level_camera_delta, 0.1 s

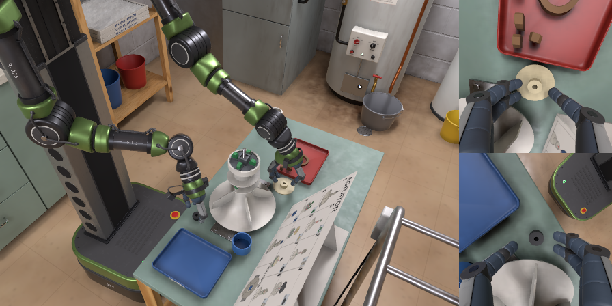R -107 939 668, 0 100 0, -49 0 87, 55, tips 0 -37 145, 12 36 146, -12 35 147. L 189 944 800, 0 100 0, 91 0 -41, 42, tips 0 30 146, 12 -29 146, -12 -30 146. Base. Camera 1722, 0 71 70, 100 0 0

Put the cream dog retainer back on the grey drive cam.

R500500500t500500500i500500500m500500500 L500512500500500500491t500495500i500504500m500504500 B500500500
